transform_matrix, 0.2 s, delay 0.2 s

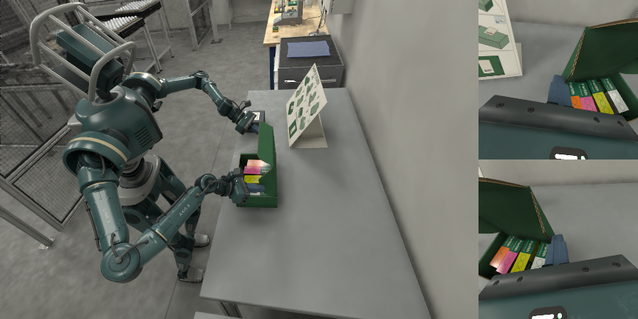R 542 -184 1044, 82 27 -50, 31 -95 0, 0. L 563 126 1044, 78 -35 -52, -42 -91 -2, 0. Base. Camera 556 -701 1701, -10 71 -69, 99 3 -11
right matrix: 0.477 0.315 0.820 0.542 0.159 -0.949 0.271 -0.184 0.864 0.001 -0.503 1.044; gripper: 0.000
left matrix: 0.461 -0.421 0.781 0.563 -0.231 -0.907 -0.352 0.126 0.857 -0.018 -0.516 1.044; gripper: 0.000
base: 0.000 0.000 0.000

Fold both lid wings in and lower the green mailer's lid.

right matrix: 0.428 0.543 0.722 0.552 0.274 -0.840 0.469 -0.189 0.861 -0.003 -0.509 1.049; gripper: 0.024
left matrix: 0.394 -0.645 0.655 0.572 -0.349 -0.764 -0.543 0.129 0.850 -0.014 -0.526 1.048; gripper: 0.023
